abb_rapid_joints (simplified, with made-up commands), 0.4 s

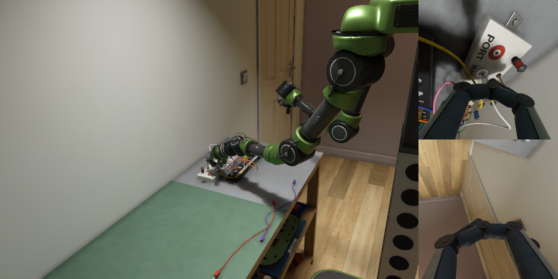R joints 15 7 114 -56 -102 -37, 533 -503 1064, 56 -65 -52, 83 48 28, 0, tips 0 -18 146, 12 -22 97, -12 20 146. L joints -24 26 55 -56 -27 -85, 736 -39 858, 49 -33 -80, 84 41 34, 0, tips 0 8 146, 12 21 97, -12 -12 144. Torso joints 685. Base. Camera -52 1223 1624, 50 -78 -39, -85 -52 -7
T_ROB_R: MoveAbsJ [14.9,7.2,113.5,-55.6,-101.9,-37.4], v10, fine, tool0;
T_ROB_R: g_MoveTo 0.0;
T_ROB_R: Set_thumb [0.0,-17.5,145.9];
T_ROB_R: Set_index [11.5,-21.8,97.5];
T_ROB_R: Set_middle [-11.5,19.7,146.4];
T_ROB_L: MoveAbsJ [-23.8,25.8,55.1,-56.1,-27.3,-85.0], v10, fine, tool0;
T_ROB_L: g_MoveTo 0.0;
T_ROB_L: Set_thumb [0.0,7.8,145.8];
T_ROB_L: Set_index [11.5,21.3,97.3];
T_ROB_L: Set_middle [-11.5,-11.7,144.3];
Set_torso [684.5];
Set_base [0.0,0.0,0.0];

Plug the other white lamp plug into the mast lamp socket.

T_ROB_R: MoveAbsJ [14.9,7.2,113.4,-55.6,-101.9,-37.4], v10, fine, tool0;
T_ROB_R: g_MoveTo 0.5;
T_ROB_R: Set_thumb [0.0,-17.6,145.9];
T_ROB_R: Set_index [11.5,-21.2,97.0];
T_ROB_R: Set_middle [-11.5,20.3,146.6];
T_ROB_L: MoveAbsJ [-23.9,26.4,52.3,-59.7,-26.2,-81.0], v40, fine, tool0;
T_ROB_L: Set_thumb [0.0,-4.9,140.0];
T_ROB_L: Set_index [11.5,21.4,97.8];
T_ROB_L: Set_middle [-11.5,5.7,135.6];
Set_base [0.0,-0.2,0.0];
